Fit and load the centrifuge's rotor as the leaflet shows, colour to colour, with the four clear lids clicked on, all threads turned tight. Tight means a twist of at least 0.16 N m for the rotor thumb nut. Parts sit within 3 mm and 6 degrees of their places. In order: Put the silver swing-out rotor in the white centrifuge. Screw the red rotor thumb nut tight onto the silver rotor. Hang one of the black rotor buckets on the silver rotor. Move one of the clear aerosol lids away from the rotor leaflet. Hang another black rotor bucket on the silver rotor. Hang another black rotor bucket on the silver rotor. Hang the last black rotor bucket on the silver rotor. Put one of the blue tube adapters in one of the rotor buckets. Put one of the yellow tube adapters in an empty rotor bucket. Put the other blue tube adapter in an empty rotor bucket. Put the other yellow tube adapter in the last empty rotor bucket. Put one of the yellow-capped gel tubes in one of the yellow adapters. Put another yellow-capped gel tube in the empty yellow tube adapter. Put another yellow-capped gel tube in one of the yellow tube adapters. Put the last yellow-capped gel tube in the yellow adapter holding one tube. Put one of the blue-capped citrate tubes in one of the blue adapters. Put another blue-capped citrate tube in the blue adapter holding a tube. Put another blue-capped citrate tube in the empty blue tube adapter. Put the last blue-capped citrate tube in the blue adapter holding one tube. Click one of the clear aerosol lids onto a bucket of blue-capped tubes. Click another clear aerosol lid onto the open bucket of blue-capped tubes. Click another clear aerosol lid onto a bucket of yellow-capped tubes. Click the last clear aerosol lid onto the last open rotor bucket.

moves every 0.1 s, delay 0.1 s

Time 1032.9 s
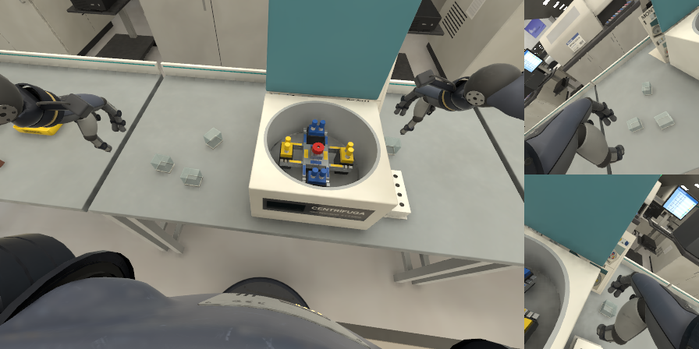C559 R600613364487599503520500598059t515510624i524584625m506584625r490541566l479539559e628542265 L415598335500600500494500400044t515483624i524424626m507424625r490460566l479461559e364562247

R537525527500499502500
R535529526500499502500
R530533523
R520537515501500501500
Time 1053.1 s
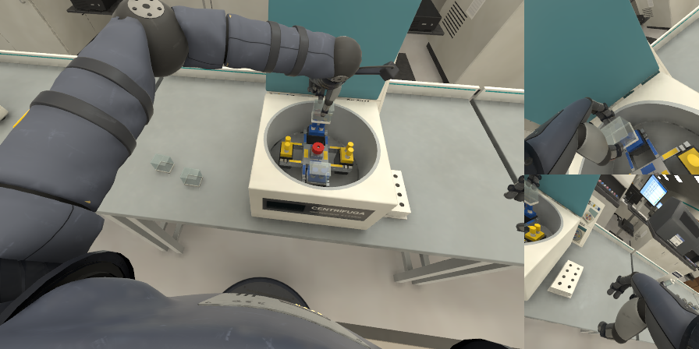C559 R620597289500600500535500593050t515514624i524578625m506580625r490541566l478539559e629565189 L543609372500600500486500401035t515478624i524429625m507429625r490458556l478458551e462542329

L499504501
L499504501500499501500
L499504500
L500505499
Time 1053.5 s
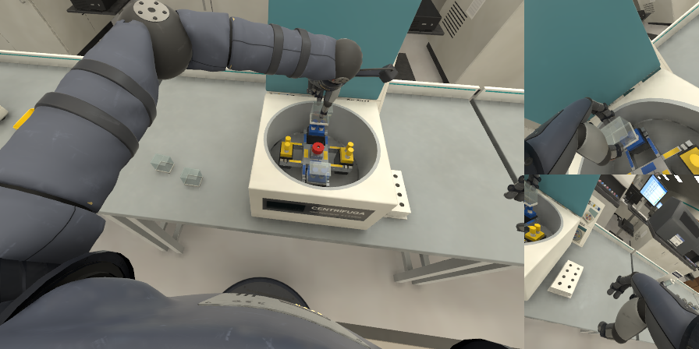C559 R620597289500600500535500593050t515514624i524578625m506580625r490541566l478539559e629565189 L543611372498600499488499401035t515478624i524429625m507429625r490458556l478458551e464543329

L500506500
L500506500
L500506500
L499505500
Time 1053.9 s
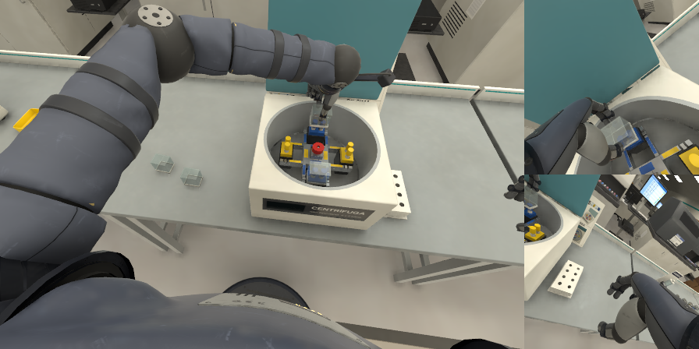C559 R620597289500600500535500594050t515514624i524578625m506580625r490541566l478539559e629565189 L543613372498600499488499401035t515478624i524429625m507429625r490458556l478458551e464544329

L499505500
L499505500
L500506500
L500506500
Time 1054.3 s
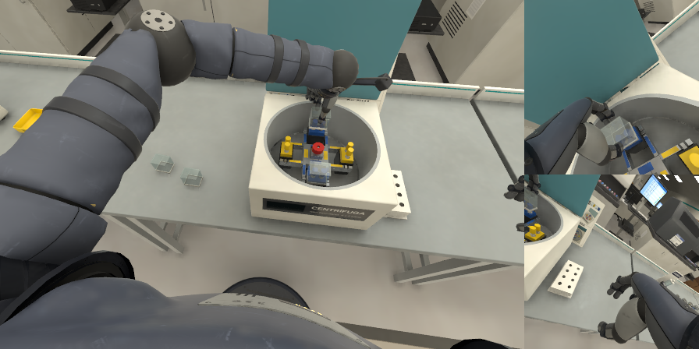C559 R620597289500600500535500594050t515514624i524578625m506580625r490541566l478539559e629565189 L543616372498600499488499401035t515478624i524429625m507429625r490458556l478458551e464546329

L500506500t501478494i498512498r500499499
L500505500
L500505500
L500505500
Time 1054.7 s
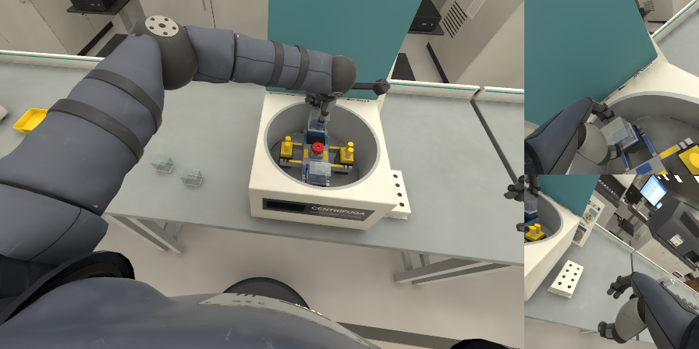C559 R620597289500600500535500594050t515514624i524578625m506580625r490541566l478539559e629565189 L543618372498600499488499401035t514478624i524429626m506429625r490457556l478458551e465547329

L500505500
L500505500
L500506499
L500508499
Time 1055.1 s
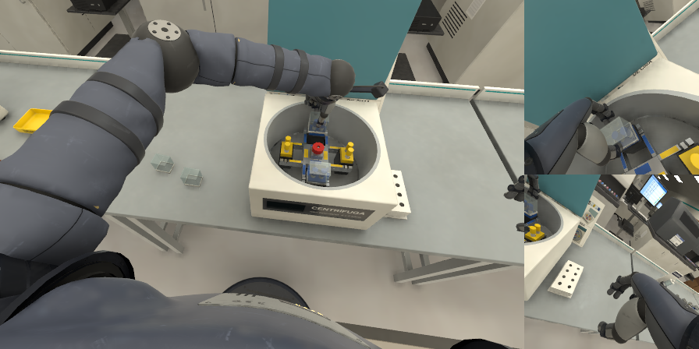C559 R620597289500600500535500594050t515514624i524578625m506580625r490541566l478539559e629565189 L543620373498600499488499401035t513478624i524429626m506428625r490457556l478458550e465549329

L500500500500500500500
hold
Lt504478494
hold
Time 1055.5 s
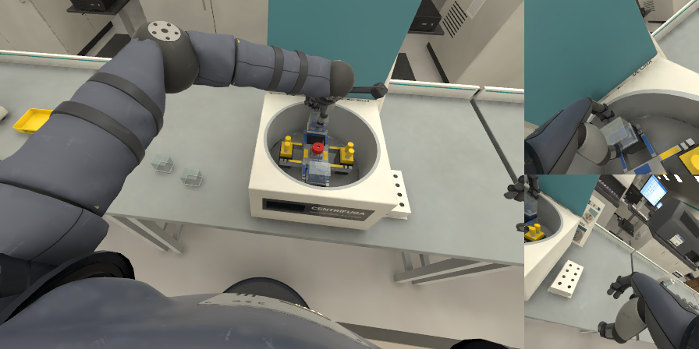C559 R620597289500600500535500594050t515514624i524578625m506580625r490541566l478539559e629565189 L543620373498600499488499401035t513478624i524429626m506428625r490457556l478458550e464549329

hold
hold
hold
hold
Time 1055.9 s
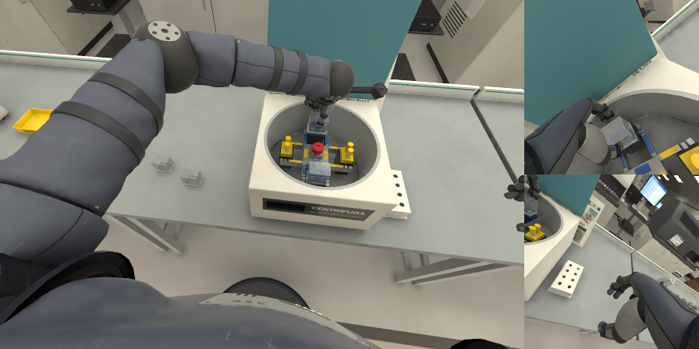C559 R620597289500600500535500593050t515514624i524578625m506580625r490541566l478539559e629565189 L543620373498600499488499401035t515478624i524429626m506428625r490457556l478458550e465549329

hold
hold
L500492499499500500500
L500484499
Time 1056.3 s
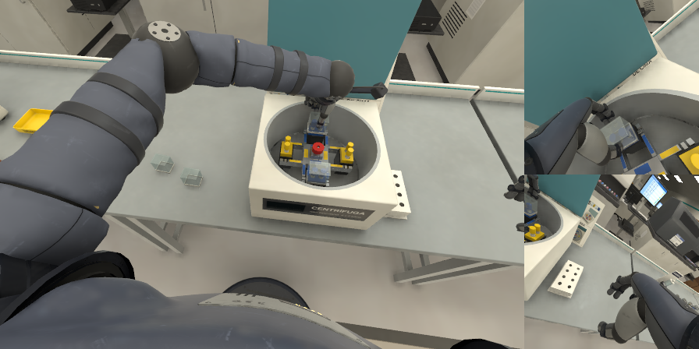C559 R620597289500600500535500594050t515514624i524578625m506580625r490541566l478539559e629565189 L543620372498600499488499401035t515478624i524429626m506428625r490457556l478458550e465549329

L500481500
L499483500
L500486500
L500490500
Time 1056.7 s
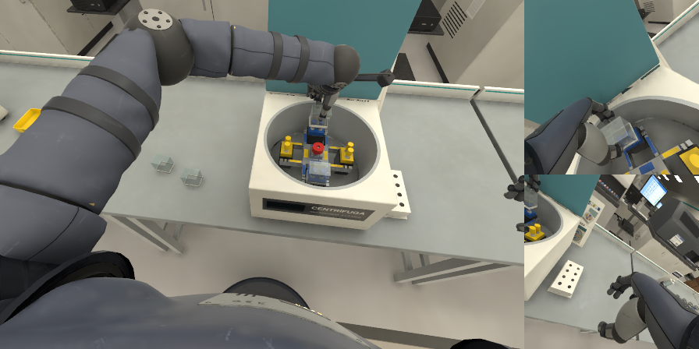C559 R620597289500600500535500594050t515514624i524578625m506580625r490541566l478539559e629565189 L543612372498600499488498401035t515478624i524429626m506428625r490457556l478458550e464546329

L500492500
L500492500
L500494500
L500496500
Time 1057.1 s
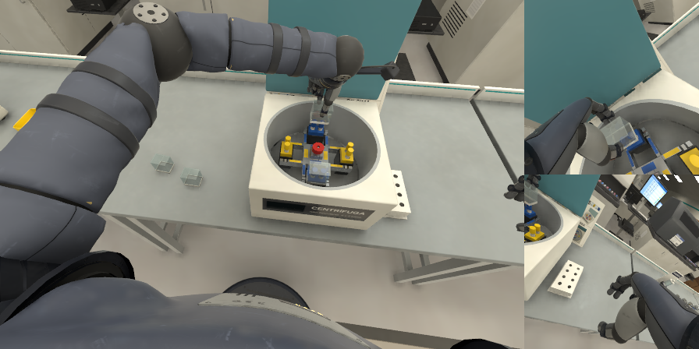C559 R620597289500600500535500594050t515514624i524578625m506580625r490541566l478539559e629565189 L543609372498600499488498401035t515478624i524429626m506428625r490457556l478458550e463544329

hold
hold
hold
L499501499500500499500
L499503499501501499500
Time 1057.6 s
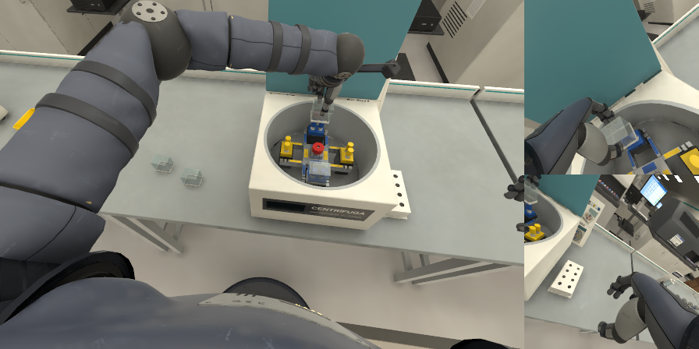C559 R620597289500600500535500594050t515514624i524578625m506580625r490541566l478539559e629565189 L543608372498600499488498401035t515478624i524429626m506428625r490457556l478458550e463543329

L499505500501501498500
L498505500
L498505500500501499500e496498500
L499505500e498499500
